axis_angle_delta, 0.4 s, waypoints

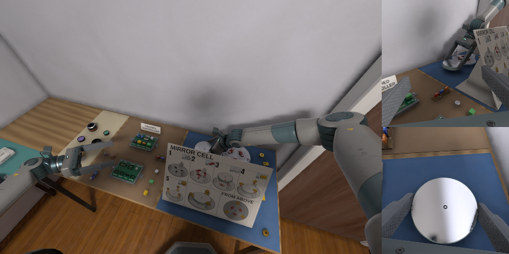R 656 -46 807, 30 52 -80, 87 -49 0, 113. L 503 378 971, 43 -89 -16, -86 -46 22, 128. Base. Camera 135 6 1569, 67 3 -74, 5 -100 0

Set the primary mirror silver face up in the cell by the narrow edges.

right position: 3.5 -4.1 4.4; rotation: 0.01 -0.01 -1.00 20.9; gripper: 10.3
left position: 0.0 0.0 0.0; rotation: 0.93 0.35 0.07 0.1
base: 0.0 0.0 0.0
